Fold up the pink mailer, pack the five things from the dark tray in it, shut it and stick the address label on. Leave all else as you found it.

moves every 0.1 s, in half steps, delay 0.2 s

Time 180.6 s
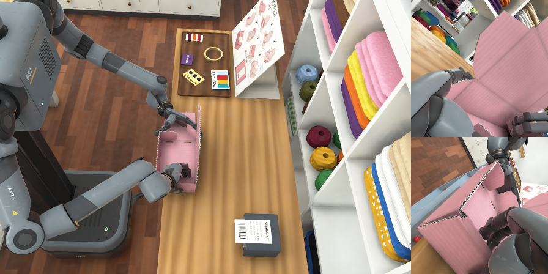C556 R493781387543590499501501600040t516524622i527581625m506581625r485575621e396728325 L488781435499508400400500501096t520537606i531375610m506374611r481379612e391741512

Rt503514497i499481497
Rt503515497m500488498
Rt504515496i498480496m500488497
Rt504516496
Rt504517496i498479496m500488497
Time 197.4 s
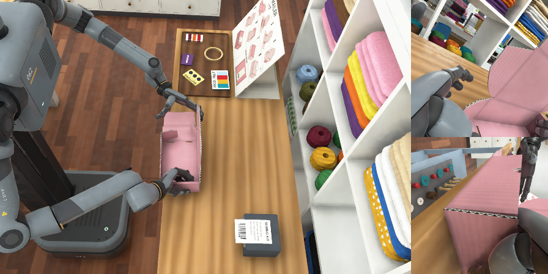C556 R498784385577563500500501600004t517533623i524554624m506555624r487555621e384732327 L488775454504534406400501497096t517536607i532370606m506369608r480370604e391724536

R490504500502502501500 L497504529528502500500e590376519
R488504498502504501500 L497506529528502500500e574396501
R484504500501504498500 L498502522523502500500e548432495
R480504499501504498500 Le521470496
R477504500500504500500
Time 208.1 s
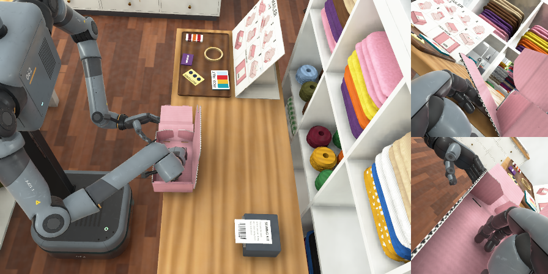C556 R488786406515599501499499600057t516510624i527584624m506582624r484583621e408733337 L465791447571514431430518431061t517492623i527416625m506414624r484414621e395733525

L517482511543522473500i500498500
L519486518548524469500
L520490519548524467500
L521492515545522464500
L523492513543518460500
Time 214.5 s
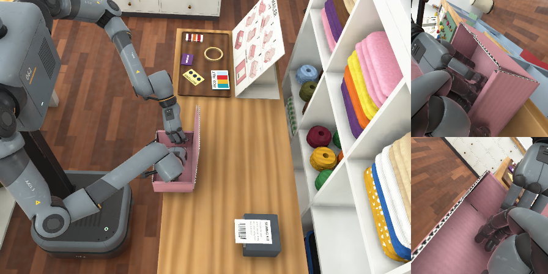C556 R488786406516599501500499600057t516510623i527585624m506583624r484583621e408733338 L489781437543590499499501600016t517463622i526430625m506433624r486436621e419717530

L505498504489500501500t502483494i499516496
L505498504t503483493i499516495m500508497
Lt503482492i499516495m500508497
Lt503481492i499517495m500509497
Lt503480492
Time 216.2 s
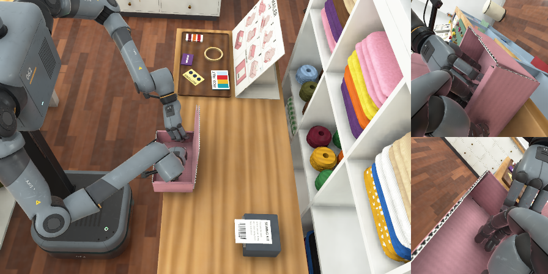C556 R488786406515599501500499600057t516510623i527584624m506583624r484583621e408733338 L490781438543590490500512599005t517459621i525439623m506438623r486437621e417715533

Lm500498500r500498500
L503504500
L503506497504500483500m500501500e468536492
L504508495511498455500i500501500
L502510494515496437500t500499499i500503500
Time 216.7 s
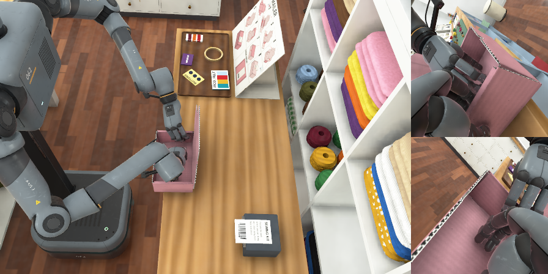C556 R488786406516599501500499600057t516510623i527584624m506583624r484583621e408733338 L490780438545589490500512599010t517462621i525437623m506435623r486434621e417715533

L503510493516496433500t500502500i500498501m500498501
L504508495513498449500t499507502i500500501m500502501r500505500
L503506497t499507502i500501501
Lm500504501r500505500
Lt500503501i500503501m500504501r500505500
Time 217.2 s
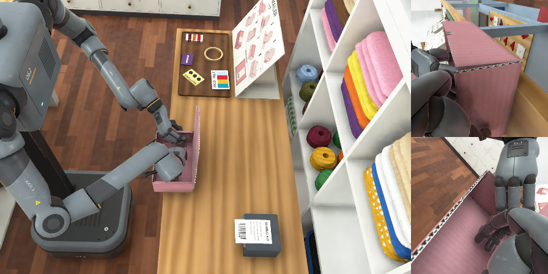C556 R488786406516599501500499600057t516510623i527584624m506583624r484583621e408733337 L491781438581559500500500600014t517467622i525437624m506436624r486436621e393735522

Li500504500m500505500r500505500
Li500505500m500506500r500505500
Li499506500m500501500r500501500
Lt501490497i500505498m500503498r500502499
L506502502500498500500t503476492i499511495m500506496r500504498
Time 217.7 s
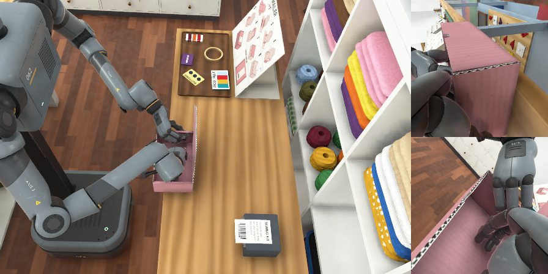C556 R488786406516599501500499600057t516510623i527584624m506583624r484583621e408733337 L491781438581558500500500600013t517471624i525441625m506442625r486442621e392736521

Lt504467485i499518491m500510495r500505498
L503502503t504470486i499519491m500510495
Lt504470486m500511495r500505498
Li498519491
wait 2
L504502501500500500500t503479491i499514494m500508496r500504498
Lt501494498i500504499m500502499r500501500
Lt500501500i500499500m500499500r500499500
Lt500501500i500499500m500499500r500499500
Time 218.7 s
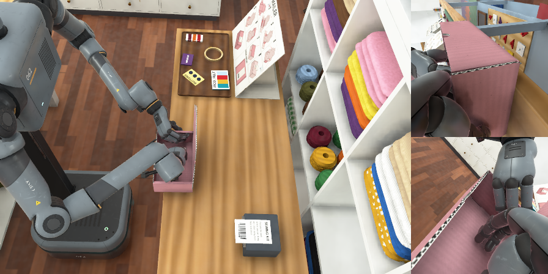C556 R488786406516599501500499600057t516510623i527585624m506583624r484583621e408733337 L491781438582558501500499600004t517464622i524443624m506443624r487443621e392736521

Lt500502500i500499500m500498500r500498500
Lt500502500i500498500m500498500r500498500
Lt500504500i500497500m500496500r500496500
Lt500502500i500497499
Lm500499500r500498500
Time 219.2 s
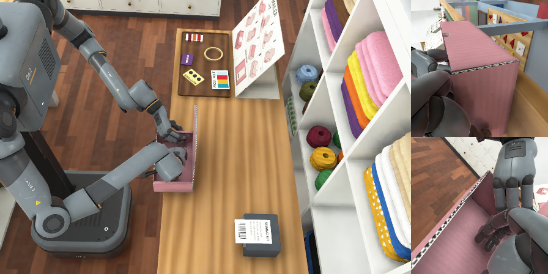C556 R488786406516599501500499600057t516510623i527584624m506583624r484583621e408733337 L491781438582557501500499600011t517467622i525440625m506440625r486440621e391736521

Lt500501500m500499500r500498500
Lt500501501i500499501m500499500
L503510500t500502501i500499501
L503518500
L504522498
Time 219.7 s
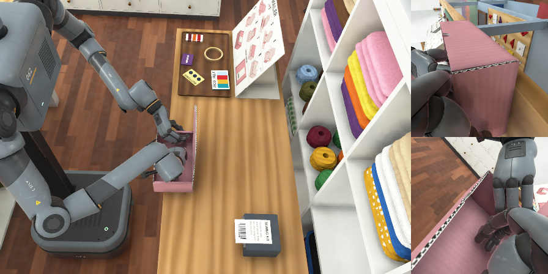C556 R488786406516599501500499600057t516510623i527584624m506583624r484583621e408733337 L491781438582558501500500600016t517469623i525437625m506437625r486436621e391736521

L503524500
L503528503
L505532504
L505530504
L505528507
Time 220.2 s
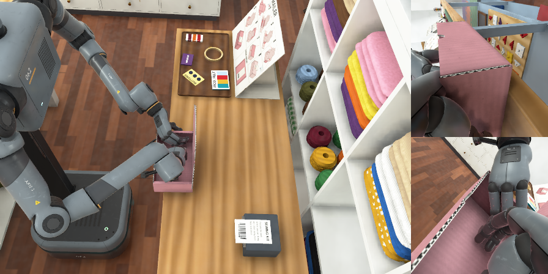C556 R488786406516599501500499600057t516510623i527584624m506583624r484583621e408733338 L491784437581559500500501600017t517470623i525436625m506436625r486436621e392737520

hold
hold
R502488494 L506514505t500498501i500504500m500504500r500504500
R499452494 L506506505t500496501i499505500m500505500r500505500
R497416495t501499500i500500501m500501500 L509502505t500495500i499506500m500505500r500505500
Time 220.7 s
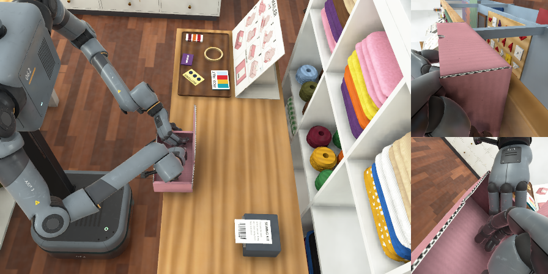C556 R488786406516599501500499600057t516510623i527585624m506583624r484583621e408733338 L491785437579561500500500600017t517470623i525437625m506436625r486436621e394736521

R487404487500502500500i500501500e493484477 Lt500494500i499506500m500506500r500505500
R485414462508512499500e468488469 Lt500498500i499506500m500506500r500505500
R485432436517524498500r500501500e440492459 Lt500498499i500502499m500501499r501507500
R489454412525534497500e415496459 Lt501486495i499507497m500502498
R492470398529542496500t500499500m500501500e399500469 L506508505t503474489i499512494m500505496r500504498
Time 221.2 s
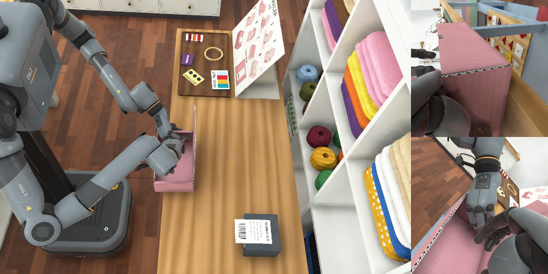C556 R485764399517599504506495600057t517510624i527584625m506584624r484583621e405730331 L491784437581559500500500600007t517467625i524444626m506444626r487444621e392736520

R493476391531546497500e391500481 L523508516t504467485i499516493m500507496r500506497
R493476391531546497500i500501500e399502495 L541508528
R495478393532546495500 L553508533i499516493r500505498
R496480391532548495500t500499500r500501500 L555506534t504470486
R496478391532548495500 L553506536501502496500
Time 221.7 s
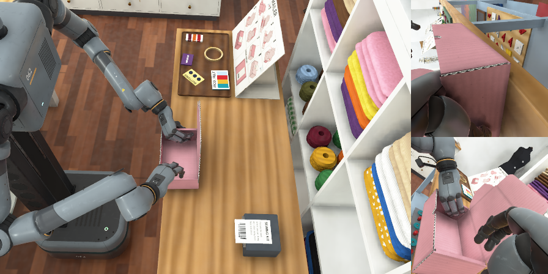C556 R483755373526594523542468585058t517509624i527584625m506584624r484584621e379730324 L496784440581559500500500600004t517464623i524444625m506444624r487446621e395735521

R494480400529544496500 L552506534
R494490438517528498500 L550504533501502496500
R498498477 L549504532
L534506522
R504502501
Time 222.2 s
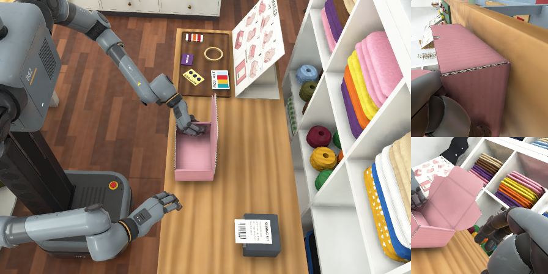C556 R481750350539586533565449556059t517509624i527585625m506585624r484585621e361731329 L509784448581559500501500600004t517464623i524444625m506444624r487446621e407728525

hold
hold
hold
hold
hold
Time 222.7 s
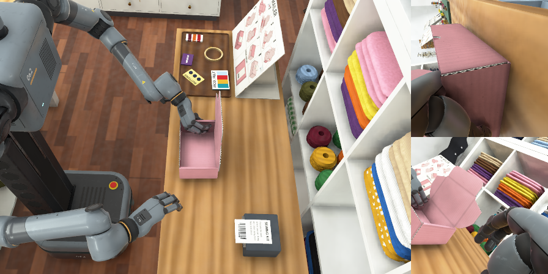C556 R481750350539586532565449556059t517509624i527585625m506585624r484585621e361731329 L512784450581559500501500600004t517464623i524444625m506444624r487446621e410726526

R499498502
hold
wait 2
B504500500
Li499517492m500506498r500505498 B516500500
B532500500
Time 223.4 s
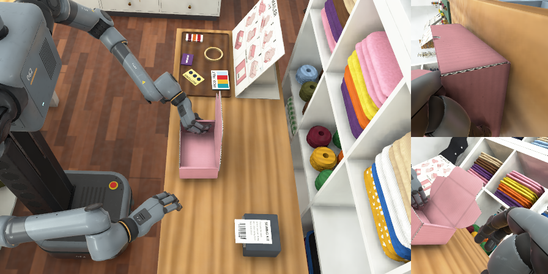C556 R481749350539586532565449556059t517509624i527585625m506585624r484585621e361731329 L512784450581559500501500600004t517464623i524444625m506444624r487446621e410726526

B545500501
L513508500 B550500501
B547500500
B538500500
B522500500
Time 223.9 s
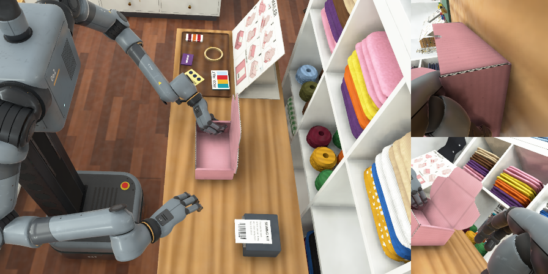C556 R496749350539586532565449556059t517509624i527585625m506585624r484585621e379731329 L527784450581558500501500600004t517465623i524444624m506445624r487446621e428726526

hold
hold
hold
hold
Lt503470487m500505498r500506497
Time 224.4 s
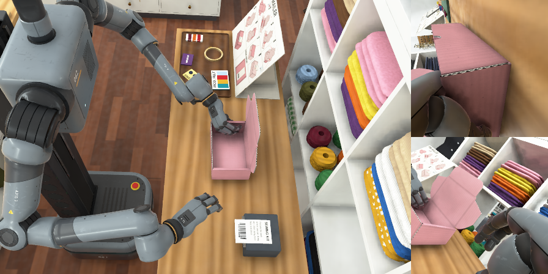C556 R510750350539586532566449556059t517509624i527585625m506585624r484585621e390731329 L541784450580559500501499600004t517464623i524444624m506445624r487446621e439726526

hold
hold
L500500500500500500500t502475490i499513495m500504498r500505498
Lt501490497i500505498m500502499r500502499
Lt500501500i500499500m500499500r500499500
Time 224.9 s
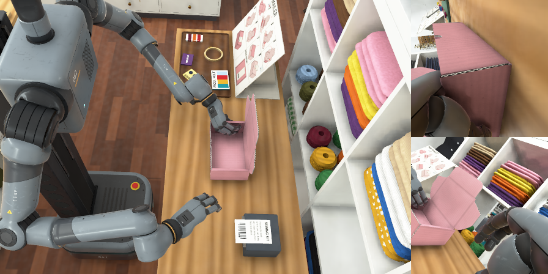C556 R510749350539586532566449556059t517509624i527585625m506585624r484585621e389731329 L541784450581559500501499600004t517465623i524444624m506444624r487446621e439726526

Lt500501500i500499500m500499500r500499500
Lt500501500i500498500m500498500r500498500
Lt500501500i500498500m500497500r500498500
Lt500504499i500495500m500495500r499494500
Lt500510499i501490500m500490500r499492499
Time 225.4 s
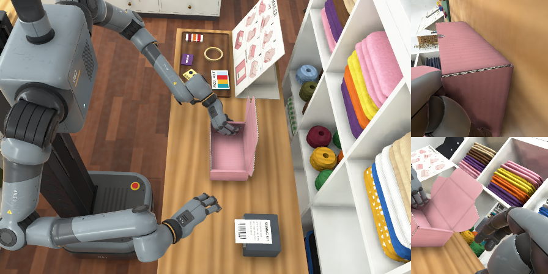C556 R510749350539586532566449556059t517509624i527585625m506585624r484585621e389731329 L541784449580559500501499600008t517467624i524443625m506443624r487444621e439726526

Lt500508500i501491500m500491500r499491499
Lt500504500r499492500
hold
Li500499500
L499498502t500501500i500498500m500499500r500499500
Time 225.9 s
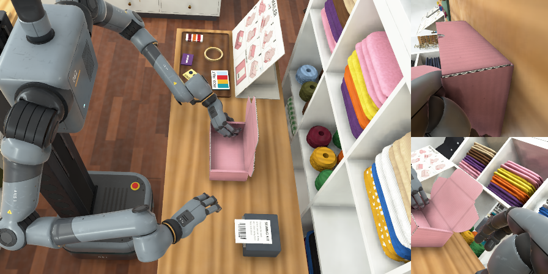C556 R510749350539586532566449556059t517509624i527585625m506585624r484585621e389731329 L541784449581559500501499600027t517476623i525432625m506432624r486433621e439726526

L492476501500500500500r500499500
L483450502498500506500t500503500i500497500m500497500r500497500
L479428504493500525500t500508500i501493500m500492500r499492500
L476422511486500545500t500503500i500498500m500497500r500498500
L469430534487500544500t500506500i501494500m500494500r500494500
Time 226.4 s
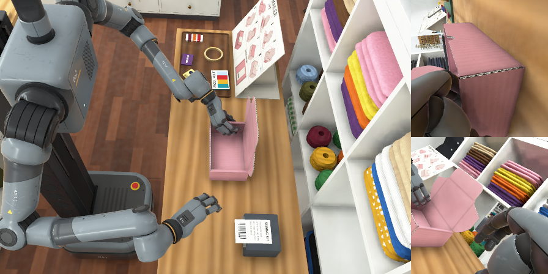C556 R510750350539586532566449556059t517509624i527585625m506585624r484585621e389731329 L539779450579561499501500600030t517477623i526429625m506430624r485430621e439723529

L468442559492498529500t500502500i500498500m500498500r500498500
L465452577t500507500i501493500m500493500r499493500
L462462588499500502500t500502500i500499500m500498500r500499500
L464468592500500497500t500506500i501494500m500494500r499494500
L468470587498500496500t500510500i501490500m500490500r499490500
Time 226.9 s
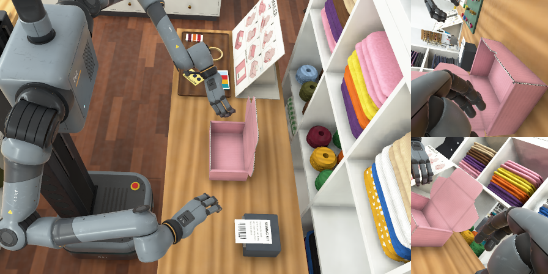C556 R510750350539586532566449556059t517509624i527585625m506585624r484585621e389731329 L530762461559580494499508600046t517484623i526422625m506422624r485422621e445690546

L480480556500500497500t500515500i501485500m500485500r499485500
L495492522t500513500i501488500m500488500r499488500
L500498503m500493500
Lr500497500
Li500499500
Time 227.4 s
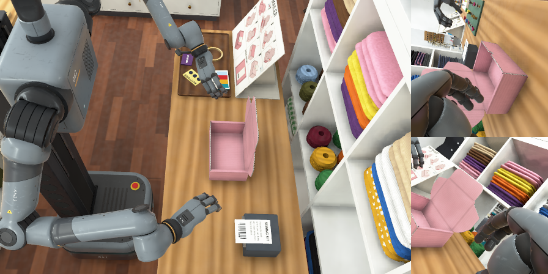C556 R510749350539586532566449556059t517509624i527585625m506585624r484585621e389731329 L523756478562578493499509600077t517500623i528406625m506406625r483406621e436671551

hold
hold
L496498502
L496496502
L497498500
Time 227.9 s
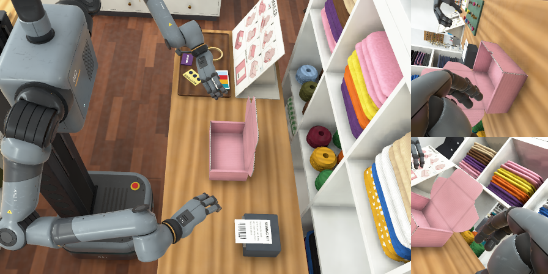C556 R510749350539586532566449556059t517509624i527585625m506585624r484585621e389731329 L523756478561579494499509600083t516503623i528404625m506404625r483403621e436671551

hold
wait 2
Lt500501500i500499500m500503500
Lt500504500i500496500m500518495r501512499
Lt501507499i501493499m500542478r503536488
Lt501508499i501493499m500544461r504553461
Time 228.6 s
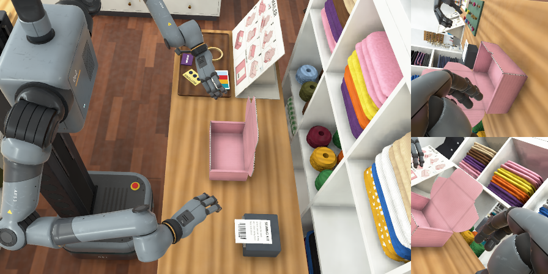C556 R510749350539586532566449556059t517509624i527585625m506585624r484585621e389731329 L523755478561579494499509600083t516504623i528403625m506406624r483404621e436671552

Lm500529462r503540453
Lt500503499m500511477r501517465
Lr500503485
Lm500501494r500501493
Lr500500495
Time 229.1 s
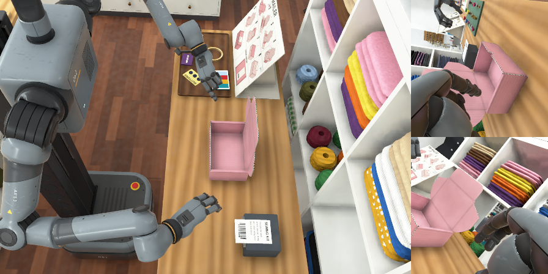C556 R510749350539586532566449556059t517509624i527585625m506585624r484585621e389731329 L523755478561579494499509600071t517512622i529395624m506456580r487460573e436671552

hold
hold
R500498500e500506497 L500498500e500500500
Re501512496 Le500498500
Re501516496 Le498498499
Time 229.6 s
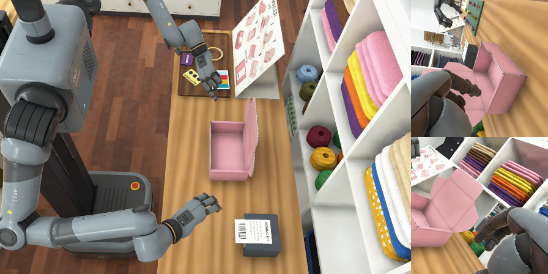C556 R510749350539586532566449556059t517509624i527585625m506585624r484585621e389731329 L523755478561579494499509600071t517513622i529395624m506456575r487460567e436671552

Re502516494 Le498498499
Re502518494 Le498498499
Re503522493 Le500498497
Re503524493 Le498496496
Re505524491 Le499494494
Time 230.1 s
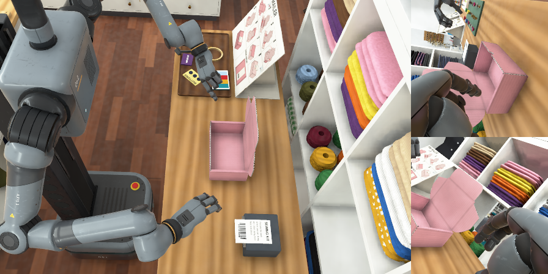C556 R510749350539586532566449556059t517509624i527585625m506585624r484585621e390735328 L523755478562579494499509600071t517513622i529395624m506456575r487460567e435670551

Re505526491 Le498494493
Re506526492 Le497500495
Re506524492 L498500499e491508498
R500500500e506522492 Le490514500
Re506522492 Le489516501
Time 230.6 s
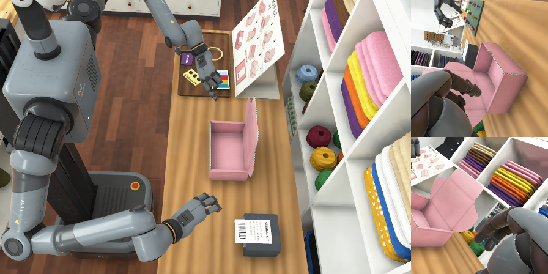C556 R510749350539586532566449556059t517509624i527585625m506585624r484585621e391742325 L523755478562578494499508600071t517513622i529395624m506456575r487460567e435670550

Re505520494 Le489516501
Re505518494 L498500499e492516501
Re504514495 Le492514501
R500500500
Re503508497 Le497506500
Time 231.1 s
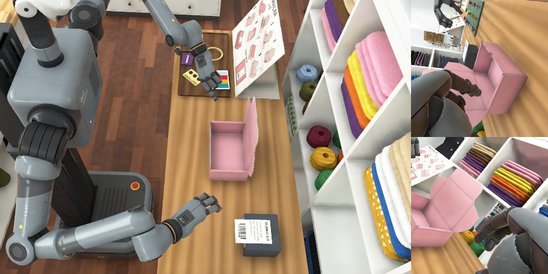C556 R510749350539586532566449556059t517509624i527585625m506585624r484585621e392747323 L523755478562579494499508600071t517513622i529395624m506456575r487460567e432674550

R500502500
hold
hold
hold
hold
hold
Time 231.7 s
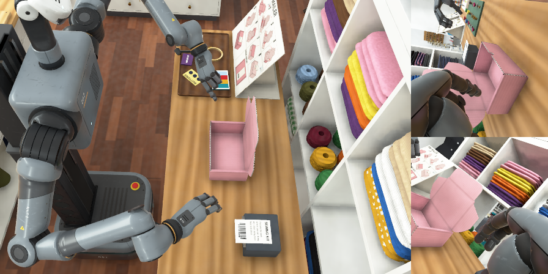C556 R510749350539586532566449556059t517509624i527585625m506585624r484585621e393749323 L523755478562579494499508600071t517513622i529395624m506456575r487460567e431675550

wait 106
L500502500
L502502501502502501500
L505504504503502503500
L506506505506504502500
L508510506510504503500e510512500
L511512509511504506500e512518502
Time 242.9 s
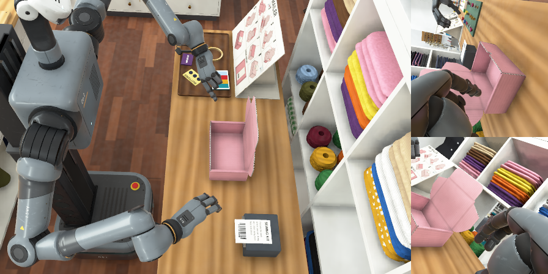C556 R510749350539586532566449556059t517509624i527585625m506585624r484585621e393749323 L523756479561579495500507600071t517513622i529395624m506456575r487460567e432675550

L512512510512506507500e514520501
L514512511512506507500e516520500
L513512513514506509500e516524500
L513510516515506510500e514532501
L513512519512506510500e514534501
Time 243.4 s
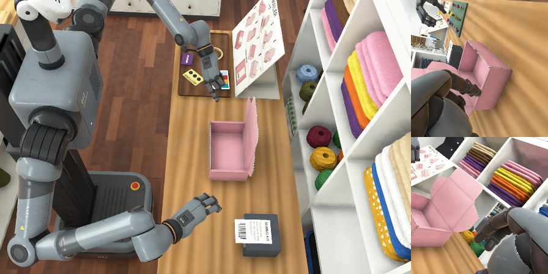C556 R510750350539586532566449556059t517509624i527585625m506585624r484585621e393749323 L527759481556583500505496600071t517513622i529395624m506456575r487460567e435680550

L512512523511506512500e512540502
L510508529510504513500e510540500
L505508535509502515500e503546503
L501508540506500515500e496550505
L496508549503498518500e490552502
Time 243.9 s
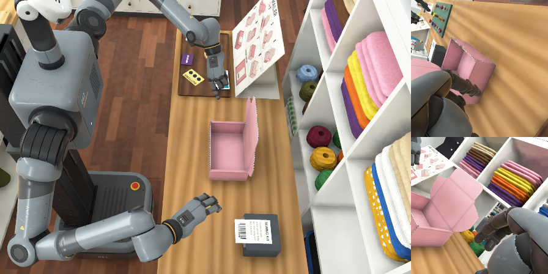C556 R510750350539586532566449556059t517509624i527585625m506585624r484585621e393749323 L529762488547588507512486598071t517513622i529395624m506456575r487460567e439689550

L492506558502498517500e489556501
L484508567500496518500e476554504
L475512575498494519500e475550503
L467510579496492520500e469546503
L462510582496490520500e465542502
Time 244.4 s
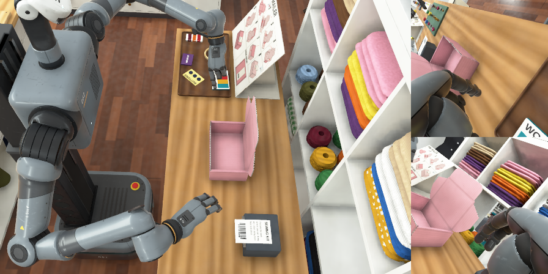C556 R510750350539586532566449556059t517509624i527585625m506585624r484585621e393749323 L526765504531595509512487598071t517513622i529395624m506456575r487460567e436704551

L455510584495490519500e463542501
L447512584493490518500e462540500
L443512583493492518500e460534498
L443510577493492518500e463526498
L443508567493492515500e464518499
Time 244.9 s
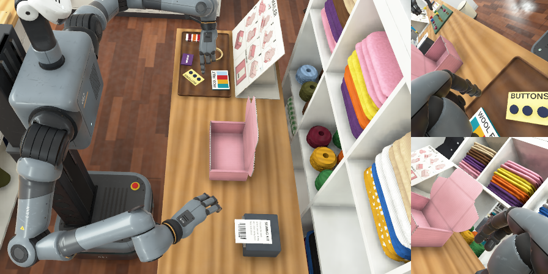C556 R510749350539586532566449556059t517509624i527585625m506585624r484585621e393749323 L513768527514599505505494600071t517513622i529395624m506456575r487460567e425715552

L448506558496492512500e467516499
L452504549497492510500e471514497
L461502538495494509500e478510498
L470502527497496507500e486506499
L483502517e493504499
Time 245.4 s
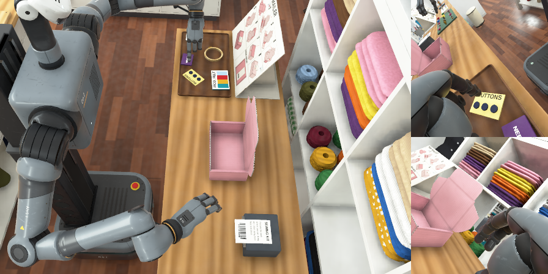C556 R510749350539586532565449556059t517509624i527585625m506585624r484585621e393749323 L498770543502600500498500600071t517513622i529395624m506456575r487460567e415721551

L494500508
hold
hold
hold
hold
hold
